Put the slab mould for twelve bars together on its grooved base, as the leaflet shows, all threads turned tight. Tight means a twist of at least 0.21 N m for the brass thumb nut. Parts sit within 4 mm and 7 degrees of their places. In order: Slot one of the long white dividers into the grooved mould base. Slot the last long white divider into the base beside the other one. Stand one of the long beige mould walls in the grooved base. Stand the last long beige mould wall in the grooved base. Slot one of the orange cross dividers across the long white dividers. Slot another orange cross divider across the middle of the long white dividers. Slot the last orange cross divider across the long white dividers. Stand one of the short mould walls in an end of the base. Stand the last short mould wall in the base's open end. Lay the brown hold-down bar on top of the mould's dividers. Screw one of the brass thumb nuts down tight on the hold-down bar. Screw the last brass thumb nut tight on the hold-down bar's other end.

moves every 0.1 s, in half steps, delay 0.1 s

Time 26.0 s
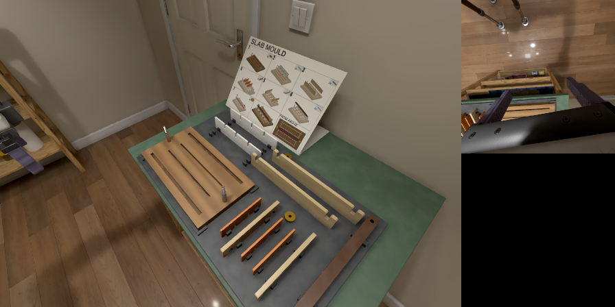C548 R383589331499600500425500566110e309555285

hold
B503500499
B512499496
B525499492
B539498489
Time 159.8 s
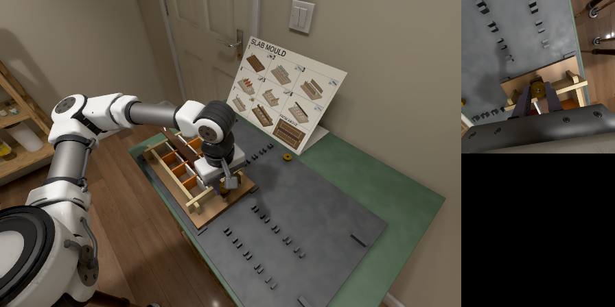C548 R491626331499600499410499457027e404579355

R500500500500622498500e498506500
R500500500500622498500e494492498
R500500500500622498500
R500500502500622498500e498510500
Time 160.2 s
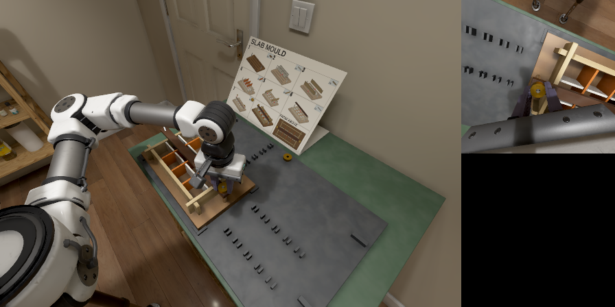C548 R491626331499600500408499538027e404579355

R500500500500620498500e494494498
R500500500500620498500
R500500500500614498510e502510500
R500500502500582498509
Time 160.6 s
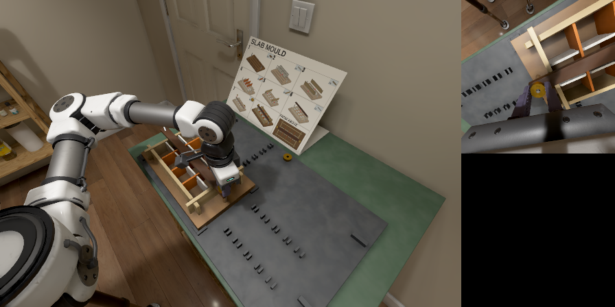C548 R491626331500600500466500594027e404579355

R500500502500544498500
R500500502500516500500
hold
hold
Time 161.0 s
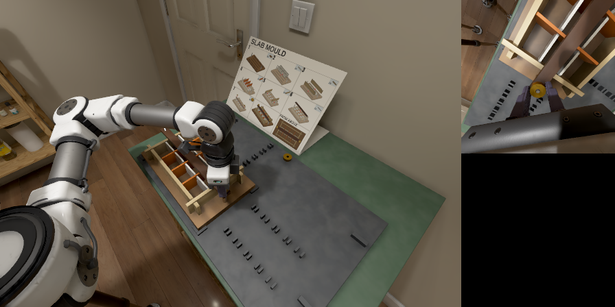C548 R491626331500600500505500600036e405581356

R500500498
hold
hold
hold
R500500500500454500504
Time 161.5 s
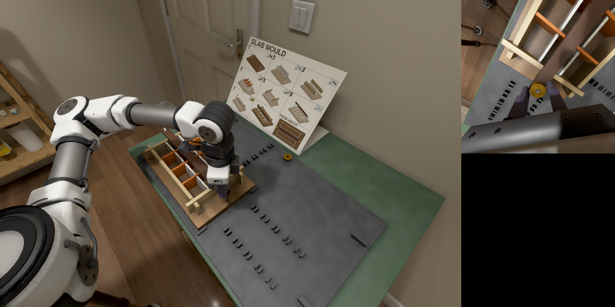C548 R491626331500600500505500600036e405581356

R500500500500408500500
R500500500500380500500
R500500500500378500500
R500500500498378500500
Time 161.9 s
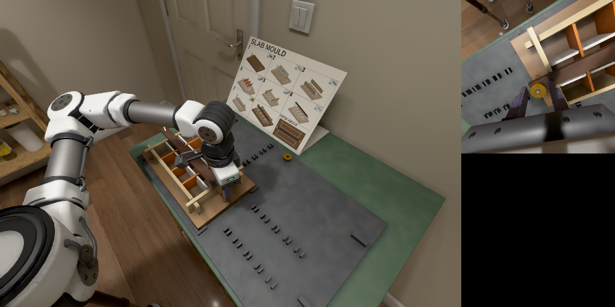C548 R491626331500600500447500585040e404577355

R500500500498380500500
R500500500498380500500
R502500500500378500500
R500500498500378500500
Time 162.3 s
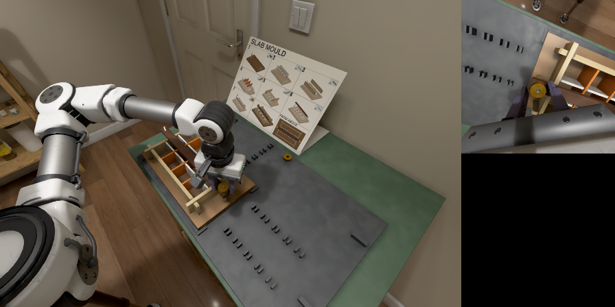C548 R491626331500600500402500518040e403571354

R500500498500378500500
R500500500498378500500
R500500500498378500500
R500500500498380500500e502468488
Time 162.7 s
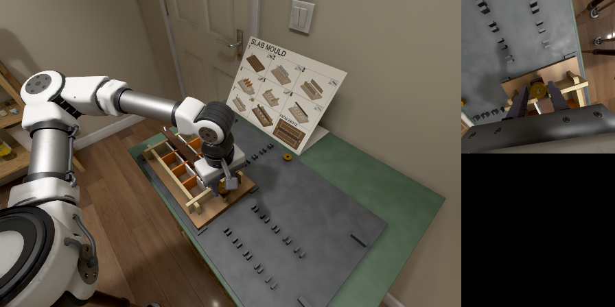C548 R491626331500600500421500438040e402563351

R500500500500380502500e502492498
R500498500500378500500
R500500500500378500500e500506502
R500500500500378500500e498504502
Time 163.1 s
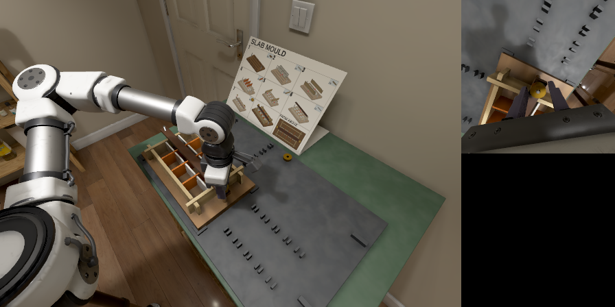C548 R491626331500600500493500400040e402559350

R502500498498380500500e502498500
R500500500500378500500e498500500
R500500500500378502500
R500500500500378500500e500508502
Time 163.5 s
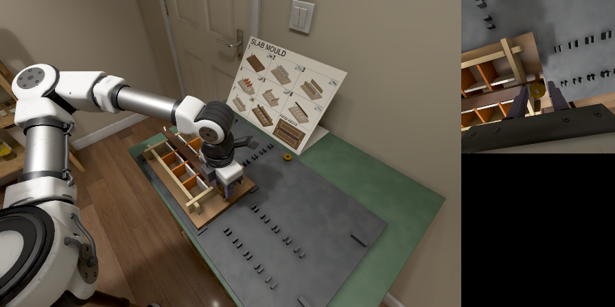C548 R491626331500600500569500428040e402558350

R500500500500380500500e500496498
R500500500498380500500e498508502
R500500500498378502500e502502502
R500500500500378500500
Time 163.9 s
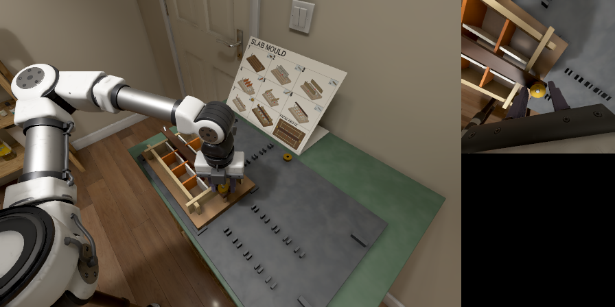C548 R491626331500600500600500503040e402558350

R500500500500386500475e500500500
R500498500500418500500e500512504
R500500500498456500500
hold
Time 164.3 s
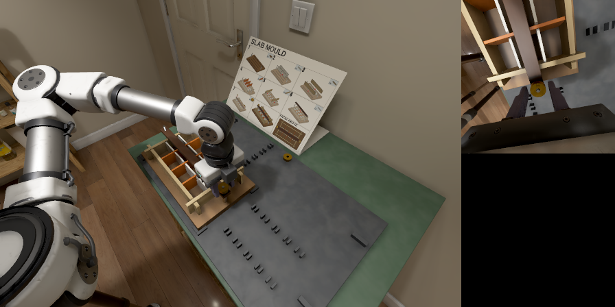C548 R491626331500600500576500564040e402559350

R500500500500496500500
hold
hold
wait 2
R500500500500546500500
